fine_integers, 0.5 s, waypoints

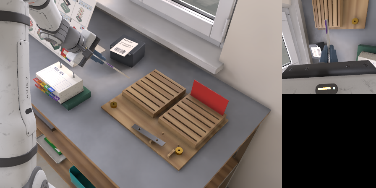R 592 233 183, 61 -24 -76, -76 10 -64, 4. Camera -30 -309 826, 62 36 -70, 56 -83 6
59226,23306,18315,-16992,20492,-8655,389

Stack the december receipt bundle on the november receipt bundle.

50493,33504,15843,-13309,15799,-12033,0
